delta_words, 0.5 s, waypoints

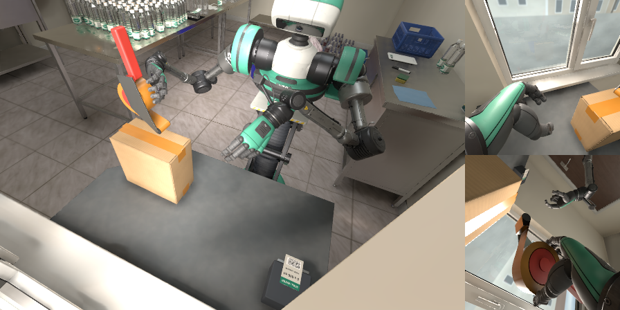R -260 382 620, -47 -4 -88, 88 0 -47, 96, tips 0 -10 121, 22 108 122, 4 105 123, -14 97 121, -30 82 110. L 31 453 467, -55 82 15, 38 8 92, 47, tips 15 -16 124, 23 -77 125, 6 -78 125, -10 -41 66, -22 -39 60. Base. Camera 792, 6 72 70, 100 -8 0

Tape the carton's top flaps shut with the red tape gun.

R left 9 away 4 cw 1 tipleft 1 close 9t497535502i498492502m500489501r501489501l505494500 L right 1 close 1t500500500i500501500r500500500l500500500 B500500500
